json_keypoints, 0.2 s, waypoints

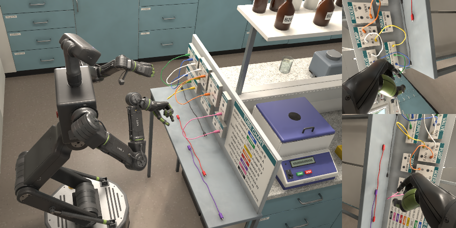R 453 -102 146, 50 -63 -60, 79 62 0, 12, tips 15 28 124, 15 66 125, 6 44 74, -10 41 66, -22 39 60. L 447 315 148, 48 64 -60, -80 60 0, 12, tips 15 -28 124, 15 -66 126, 7 -43 74, -10 -40 66, -22 -39 60. Base. Camera 9 -1384 1373, 25 71 -66, 96 -27 7
{"right": {"points": [393.3, -26.7, 217.7, 440.7, -112.0, 146.1, 465.5, -92.5, 146.2], "thumb": [14.8, 28.3, 124.5], "index": [15.1, 66.0, 125.3], "middle": [6.1, 43.6, 74.3], "ring": [-9.7, 40.5, 65.7], "little": [-21.6, 38.6, 59.7]}, "left": {"points": [389.9, 237.8, 219.9, 434.4, 324.4, 147.9, 460.0, 305.3, 147.9], "thumb": [14.6, -27.6, 124.3], "index": [15.3, -65.6, 125.5], "middle": [6.5, -43.5, 74.3], "ring": [-10.1, -39.9, 66.3], "little": [-21.7, -38.6, 59.6]}, "base": [0.0, 0.0, 0.000]}

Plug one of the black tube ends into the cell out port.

{"right": {"points": [410.8, -17.9, 182.8, 450.9, -106.5, 111.3, 472.4, -93.0, 111.2], "thumb": [15.3, 31.3, 124.0], "index": [15.5, 63.3, 124.7], "middle": [6.0, 43.7, 74.6], "ring": [-9.8, 40.9, 64.1], "little": [-21.4, 38.6, 59.7]}, "left": {"points": [389.7, 238.9, 219.0, 434.3, 325.8, 147.4, 460.3, 306.3, 147.3], "thumb": [15.2, -27.1, 124.6], "index": [15.2, -65.7, 125.4], "middle": [6.4, -43.7, 74.0], "ring": [-10.3, -39.9, 65.2], "little": [-21.4, -38.6, 59.7]}, "base": [-0.1, 0.2, 0.000]}
